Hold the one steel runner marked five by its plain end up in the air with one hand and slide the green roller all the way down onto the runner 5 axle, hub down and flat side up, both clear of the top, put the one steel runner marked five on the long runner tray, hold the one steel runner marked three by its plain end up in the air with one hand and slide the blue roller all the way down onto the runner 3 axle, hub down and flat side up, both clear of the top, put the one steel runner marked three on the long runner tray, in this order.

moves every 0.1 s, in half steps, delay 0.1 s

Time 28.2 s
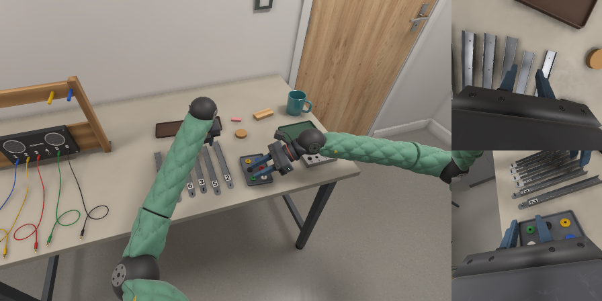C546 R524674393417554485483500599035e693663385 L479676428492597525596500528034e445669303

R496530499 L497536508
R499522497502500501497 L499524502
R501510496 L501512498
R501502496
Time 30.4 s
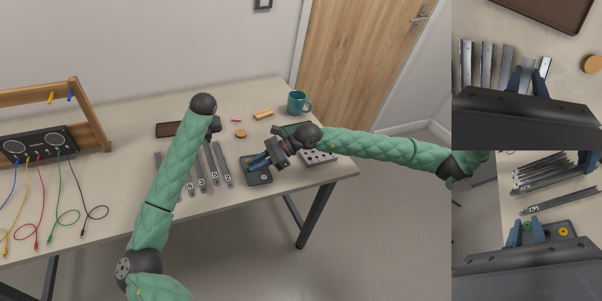C546 R519662394417553487484499599021e687655388 L481669433494597524597500525023e450662310

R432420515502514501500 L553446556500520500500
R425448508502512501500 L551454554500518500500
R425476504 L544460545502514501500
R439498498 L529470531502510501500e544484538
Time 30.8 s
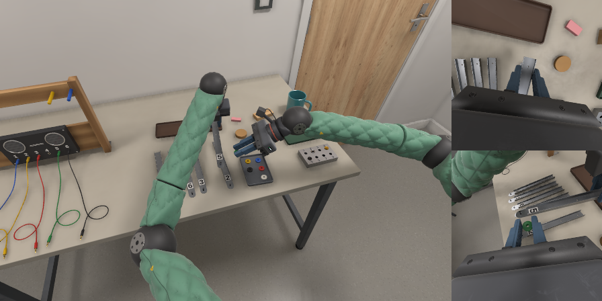C546 R507650397416553493491499600021e675648392 L491661444497597525599500513023e457655319

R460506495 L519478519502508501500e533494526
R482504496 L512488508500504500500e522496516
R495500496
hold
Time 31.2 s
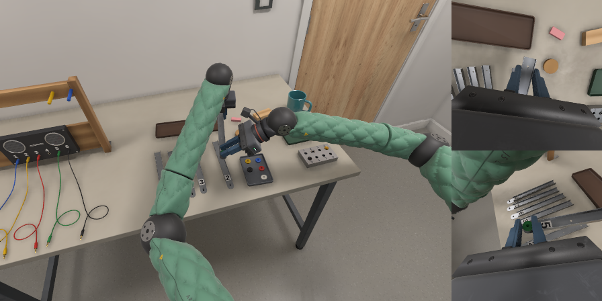C546 R497650397416553494492499600021e666648393 L495657449498597526600500508023e462652324

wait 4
L501496498
hold
hold
R501496498
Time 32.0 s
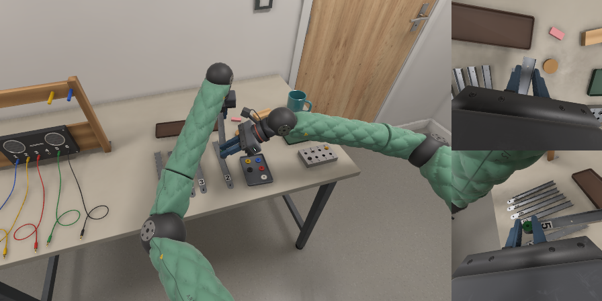C546 R497650397416553494492499600021e666648393 L495657449498597526600500508023e462652324

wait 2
R499500497
hold
R499500497
R501498498
hold
R503500499
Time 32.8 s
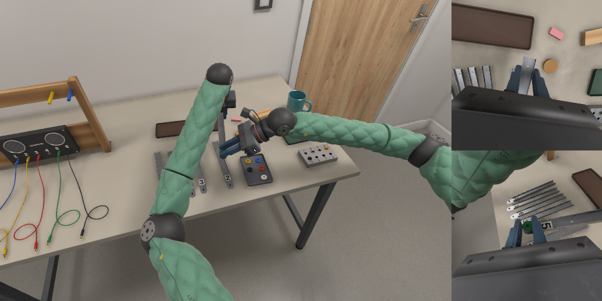C546 R497651397416553494492499600021e666648393 L495657449498597526600500508023e462652324

hold
hold
R499498497
hold
R499500497
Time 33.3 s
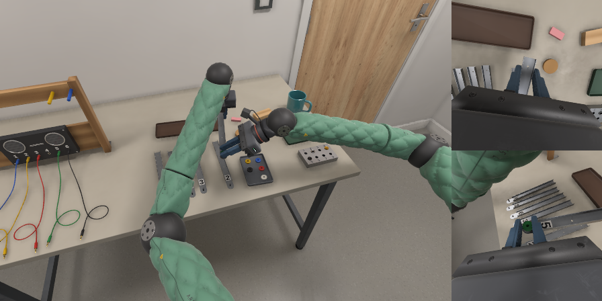C546 R497651397416553494492499600021e666648393 L495657449498597526600500508023e462652324

R501500496
R501500496
hold
R501498498
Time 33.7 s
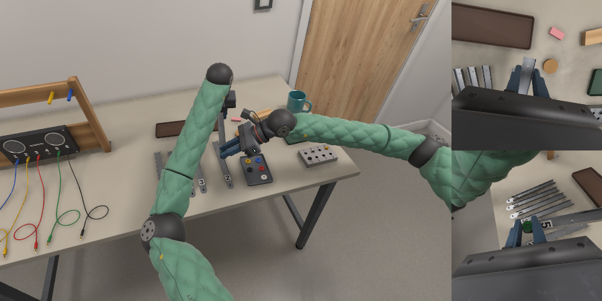C546 R497652397416553494492499600021e666649393 L495657449498597526600500508023e462652324

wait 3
R501500498
R499502497
R501504498
R501504498
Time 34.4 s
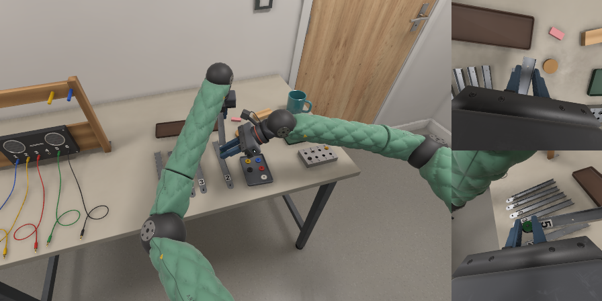C546 R497653397416553494492499600021e666649393 L495657449498597526600500507023e462652324

R501502498
R501500498
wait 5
R499498497500500500510
R499498497500500500506
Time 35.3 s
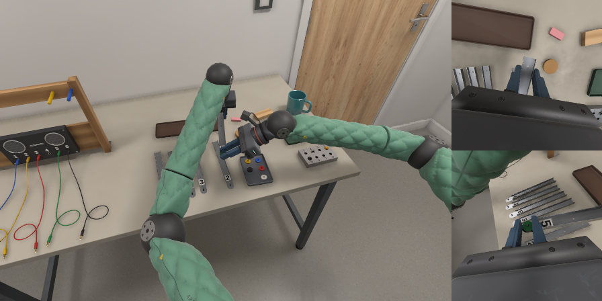C546 R497654397416553494492499600021e666650392 L495657449498596526600500508023e462652324

hold
hold
R505492498
R513482498
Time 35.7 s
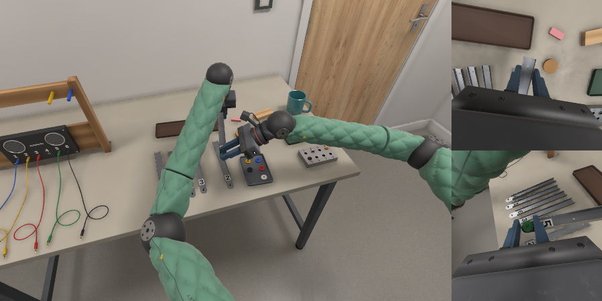C546 R497654397416553494492499600027e667650392 L495657449498597526600500508023e462652324

R528472499
R548468502e537488498
R567478508 L500496500500504500500
R584494514 L497498503500512500500
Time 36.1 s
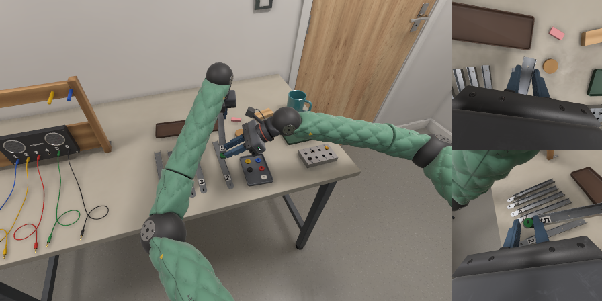C546 R502650397416553494492499600027e671648392 L495657449498597526600500508023e462652324

R583520522501496498505 L492502510501522503500
R572542535501492498500 L488504515501530503500
R555558544498490499508 L487506519504534501500
R552568547498490499500 L485506518504536501500
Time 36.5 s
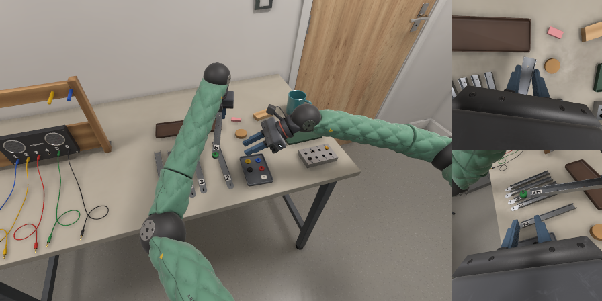C546 R518653402416554492490498599032e686650389 L494657451500596526600502494023e462651324

R546562543498490499500 L483506518503538503500
R540548537500492500500 L486502516503538503500
R532540530500494500503 L486504516503538503500
R521528518500496500500 L485504518504538501500
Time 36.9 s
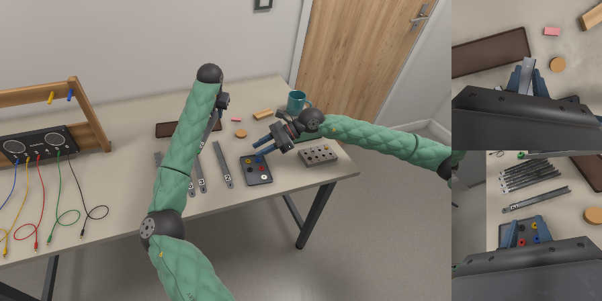C546 R529667413417554485483500598038e694660385 L490660456507596528593504464023e462649324

R511514510 L485504518502536501500
L486504516501536503500
L486504516503538503500
L486504516503538503500
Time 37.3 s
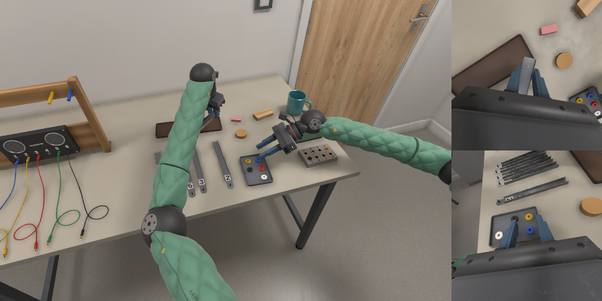C546 R532671415417554484481500598038e695662384 L488661460512596527582505443023e463647326

L486506516503536503500
L486506516503536503500
L484506516504538501500
L486506516504536501500
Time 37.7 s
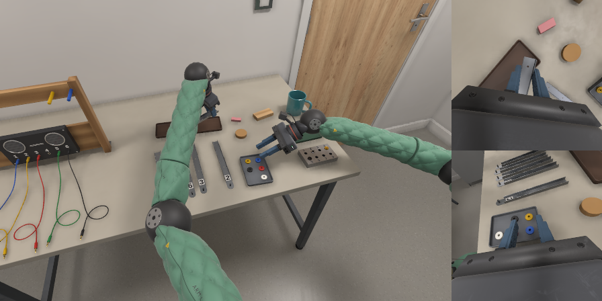C546 R532670415417554484481500598038e695662384 L485663464518595525563508423023e466644328

L486510516503536503500
L484514516503538503500
L485522514503536503500
L487528513503536503500
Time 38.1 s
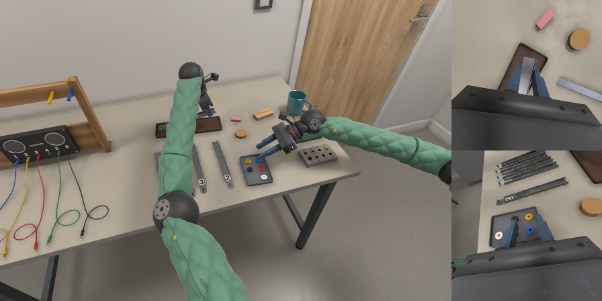C546 R532670415417554484481500598038e695662384 L482667469524595521536511408023e473640333

L488530511503532503500
R499498497500498500500 L492526506503522503500
L494518500501512503500
L497508497501506503500
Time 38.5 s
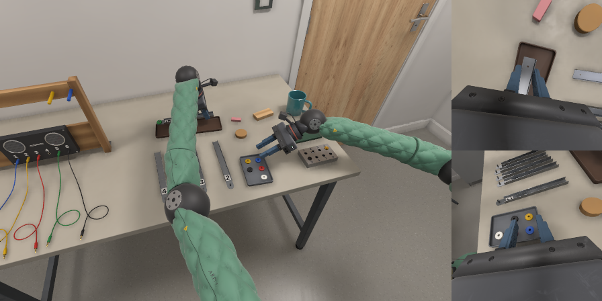C546 R531671415417553484481500598038e695662384 L479673472526595518517513402023e479638336

hold
hold
R499496497
hold
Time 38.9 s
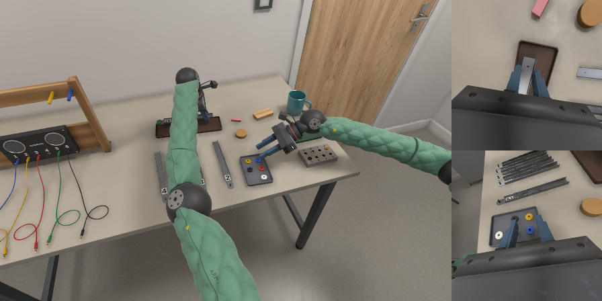C546 R532671415417554484481500598038e695662384 L479674472526595517515514402023e479638336

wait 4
L498496493
R497496497
L500496494500502500500
hold
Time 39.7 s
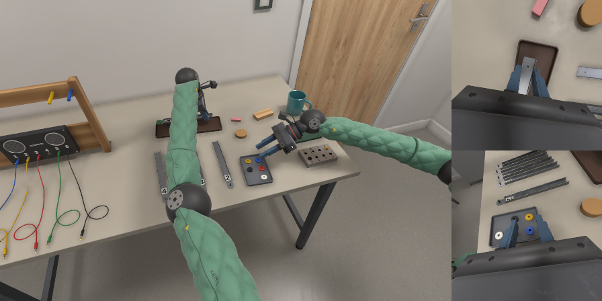C546 R531670415417554484481500598038e695662384 L479674472526595517515514402023e479638336

hold
L498508495
L497520497
L499526497
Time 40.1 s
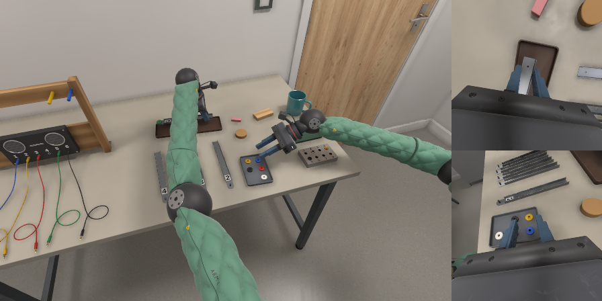C546 R531670415417554484481500598038e695662384 L479676472526595517515513402023e479639337

L501520496
L500516494
L498512493
L500506494
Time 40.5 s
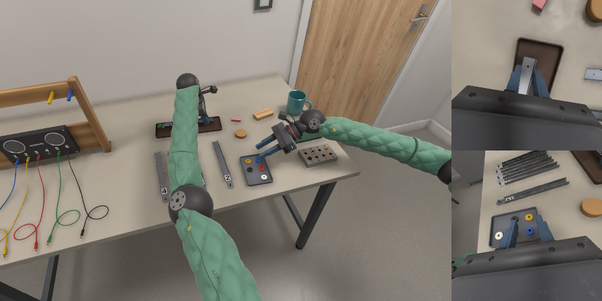C546 R531670415417554484481500598038e695662384 L479681472526595517515513402023e480641337

hold
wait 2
L500496494500500500510
L500496494500500500506
hold
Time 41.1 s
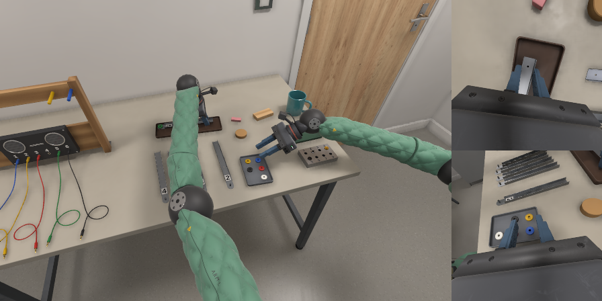C546 R531670415417554484481500598038e695662384 L479682472526595517515513402023e480641337

hold
L500488494
L501474492
L498458487501492498505
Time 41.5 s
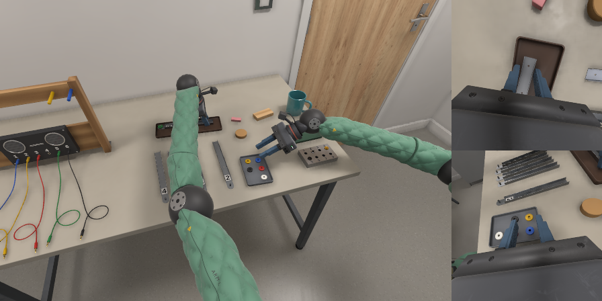C546 R531670415417554484481500598038e695662384 L479681472526595517515513402029e480641337

L494448479501480498500e493500496
L491448471499470497509
L491456470499466497500
L491468470497462497500
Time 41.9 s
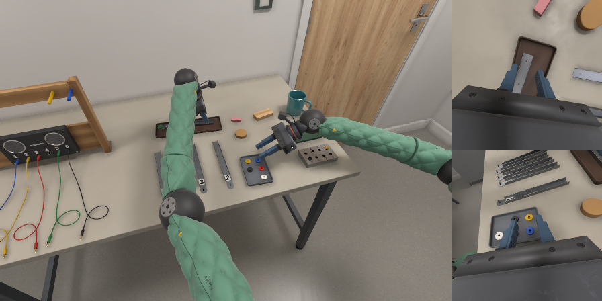C546 R531670415417554484481500598038e695662384 L478671468524595520530513405038e470643331

L491480470498462495500
L490490467498462495500
L489496464499462497500
L489500464497462497500
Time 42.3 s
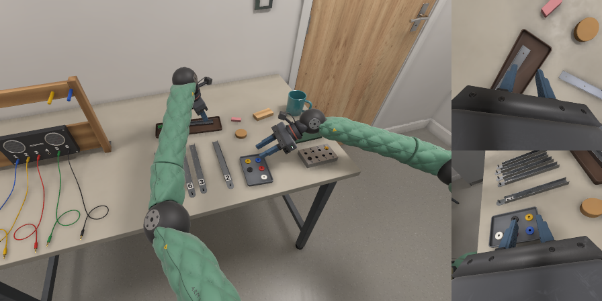C546 R531670415417554484481500598038e695662384 L476667462520595525555510417038e461647324

L491502465497462497500
L490502467497462497500
L488504466497462497500
L490502467497462497500e493528485
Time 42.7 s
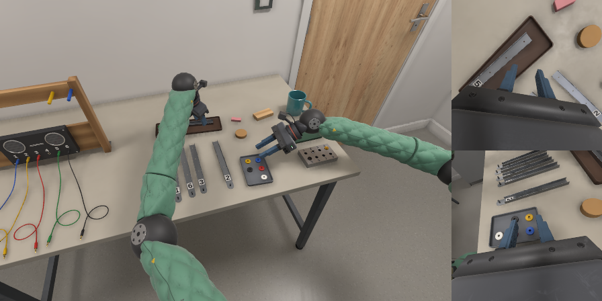C546 R531670415417554484480500598038e695662384 L474668456514595528576508435038e455652318

L491500465499462497500
L493502466499464497500
L489502464497462497500
L489502464497462497500
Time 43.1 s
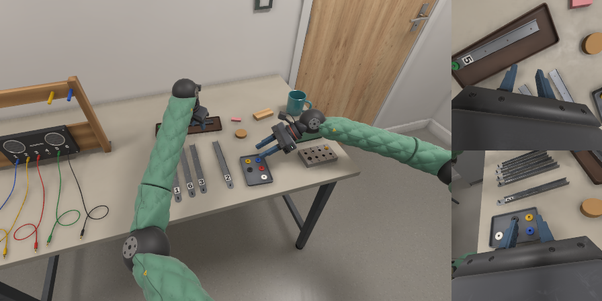C546 R531670415417554484481500598038e695662384 L471669449508595530590506458038e450657313

L491502465497462497500
L490504467497462497500
L490502467497462497500
L491502465497462497500
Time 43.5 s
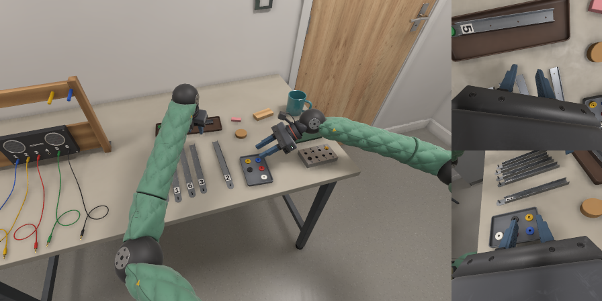C546 R531670415417554484481500598038e695662384 L469671442502596529599503485038e447660308

L491502465497462497500
L491502465499464497500
L491500465499464497500
L491500470497468497500
